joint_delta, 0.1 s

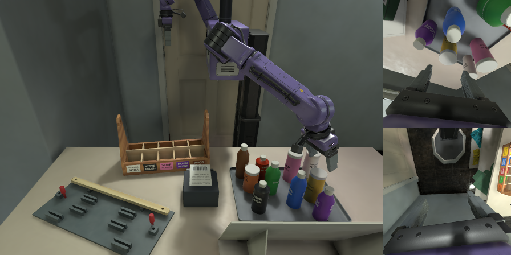R joints 156 25 60 115 -7 -91 86, 345 -47 421, 0 0 -100, -13 99 0, 94. L joints 142 66 -107 85 53 -56 82, -205 674 176, -40 -15 -90, 33 -94 0, 70. Torso joints 823. Base. Camera 206 1292 640, 1 -87 -49, -100 -1 -1

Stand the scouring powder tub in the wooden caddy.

R500499500499500500500500 L496512516493492518506500
